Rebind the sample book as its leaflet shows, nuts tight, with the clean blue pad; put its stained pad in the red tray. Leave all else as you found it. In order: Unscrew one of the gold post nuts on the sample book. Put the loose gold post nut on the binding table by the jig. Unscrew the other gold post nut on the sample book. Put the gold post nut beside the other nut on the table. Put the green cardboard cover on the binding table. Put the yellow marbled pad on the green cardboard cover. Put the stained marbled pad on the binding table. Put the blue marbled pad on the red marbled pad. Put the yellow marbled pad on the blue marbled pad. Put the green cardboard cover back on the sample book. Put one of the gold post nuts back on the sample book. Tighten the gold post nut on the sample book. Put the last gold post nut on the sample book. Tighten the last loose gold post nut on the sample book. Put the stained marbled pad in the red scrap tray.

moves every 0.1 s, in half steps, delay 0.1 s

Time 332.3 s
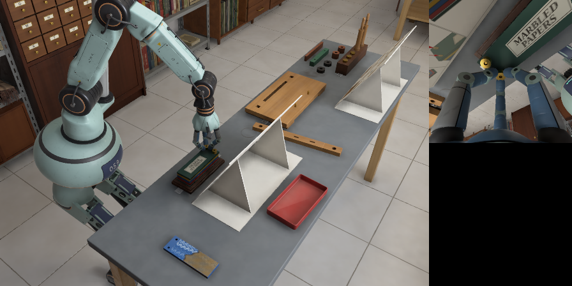C540 R496732524500600500407500537012t500486646i512507646m488507646e434609535

R500498500500600500500
R500500500500610500500
R500500500500612500500
R500498500500614500500
R500498500502612501500
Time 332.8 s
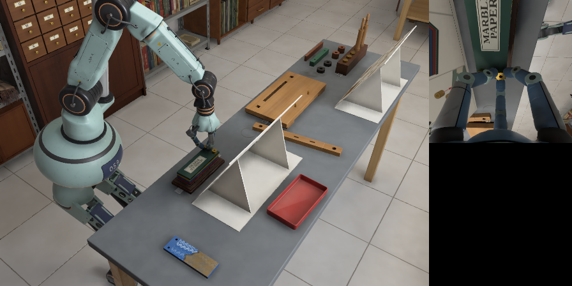C540 R496732524500600500475500597012t500486646i513507646m488507646e434609535

R500498500503612499500
R500500500500614500500
R500500500500612500500
R500498500500612500500
R500498500500612500500i488495493m510493494
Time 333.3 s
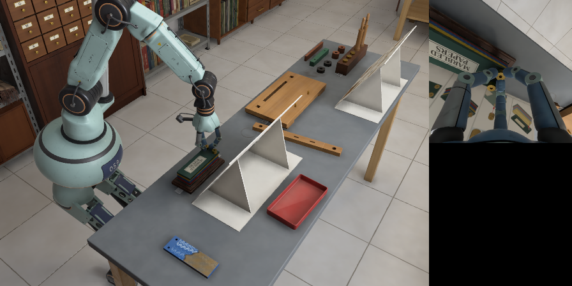C540 R496732524500600500572500569012t500486646i513507646m488507646e434609535

R500498500500612500500
R500500500501612498500
R500500500501614498500
R500498500502614501500
R500498500502614501500
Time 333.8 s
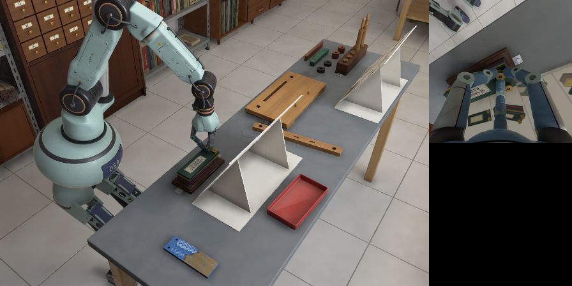C540 R496732524500600500596500471012t500486646i513507646m488507646e434609535

R500498500500612500500
R500498500500612500500
R500500500501612498500
R500500500501612498500
R500498500500614500500
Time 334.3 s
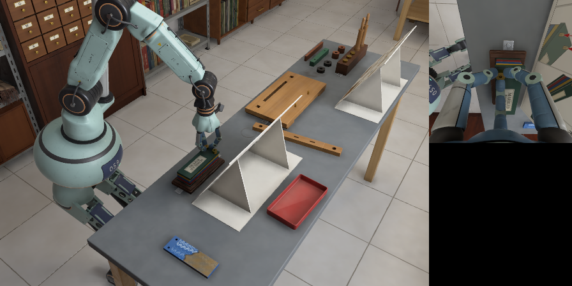C540 R496732524500600500523500403012t500486646i512507646m488507646e434609535

R500498500500612500500
R500500500500614500500
R500498500500612500500
R500498500500614500500
R500500500500612500500
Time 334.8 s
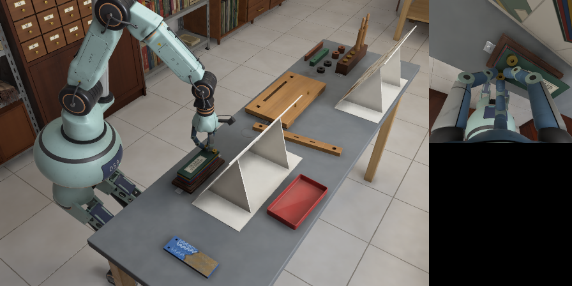C540 R496732524500600500427500432012t500486646i512507646m488507646e434609535

R500500500500612500500
R500498500500586500500i489494495m510492494
R501498498500542500500
hold
R500500500500502500500
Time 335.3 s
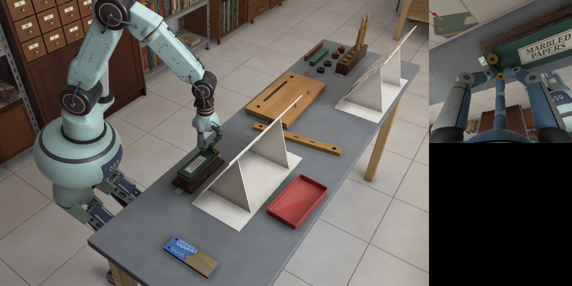C540 R496732524500600500400500496012t500486646i512507646m487506646e434609535

Rt500506497i493496496m507495496
hold
hold
R500498500500488500500t500503498i496498498m504497498
R501498498500470500500t500500501i499500500m501500500
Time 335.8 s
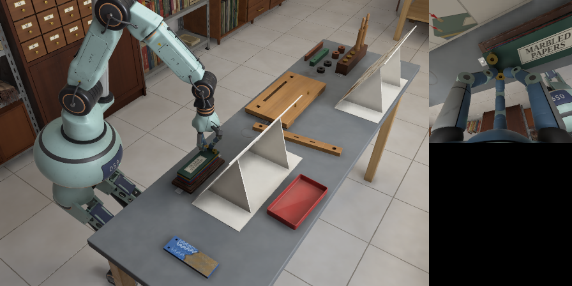C540 R496732524500600500400500496013t500486646i512507646m487507646e434609535

R501490498500436500500t500498500i502501500m498501500
R500484500500404500500t500496500i504501500m497502500
R498488499500388500500
R498496499500384500500i503501500
R500500500500384500500t500499500i502501500m499501500
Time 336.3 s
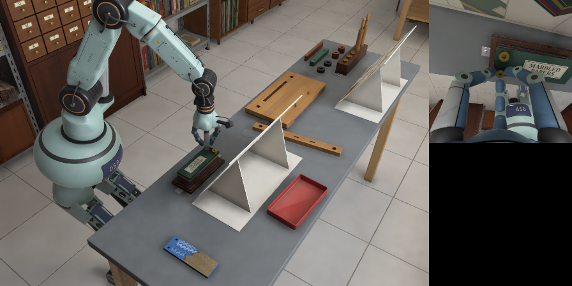C540 R496730524500600500431500428021t500482646i516509647m484508646e433608535

R499500502500384500500t500499500m499501500
R500500500500384500500
R500500500500384500500
R500502500500384500500
R500502500498384499500
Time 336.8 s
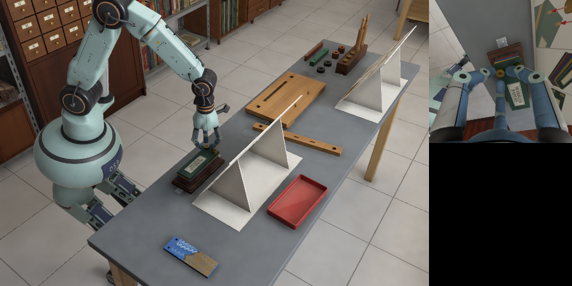C540 R496730524500600500532500405023t500481646i517510647m483509647e433608535

R500500500498384499500
R500498500500382500500
R500500500500384500500
R500500500500384500500
R500500500499384502500
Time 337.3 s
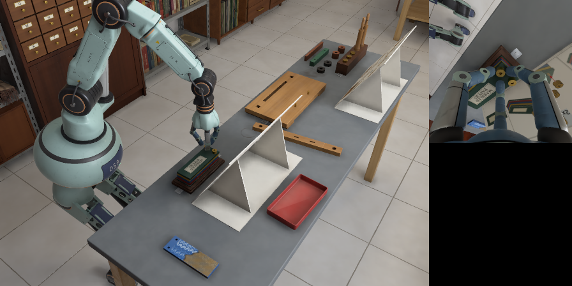C540 R496730524501600500599500484023t500480646i517510647m483509647e433608535

R500500500499382502500
R500500500500384500500
R500500500500384500500
R500500500498384499500
R500500500498384499500
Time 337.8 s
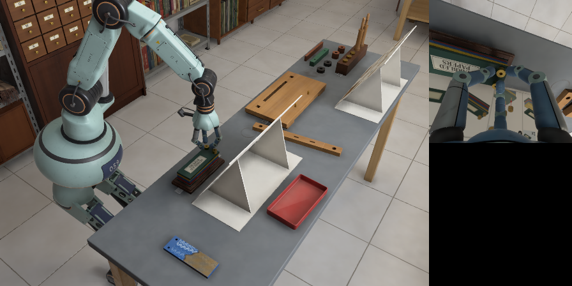C540 R496730524500600500560500580023t500480646i517510647m483509647e433608535

R500500500500382500500
R500500500500384500500
R500500500500386500500
R500500500500384500500
R500500500500382500500
